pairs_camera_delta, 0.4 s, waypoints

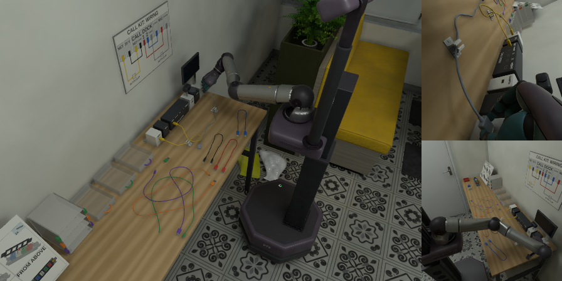R -32 -316 2036, -43 51 75, -48 57 -67, 6, tips 16 32 124, 15 61 125, 7 45 63, -11 43 55, -22 42 51. Base. Camera 2112, 0 -70 -72

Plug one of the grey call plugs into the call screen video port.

position x=-6 y=-3 z=+2 rotation rx=+1.5 ry=-1.3 rz=-2.2 grip=-6 thumb thumb_x=+1 thumb_y=+31 thumb_z=-13 index index_x=+6 index_y=-30 index_z=-15 middle middle_x=+0 middle_y=+0 middle_z=-1 ring ring_x=+0 ring_y=+0 ring_z=+0 little little_x=+0 little_y=+0 little_z=+0 | base forward=+0 left=+0 turn_left=+0.0
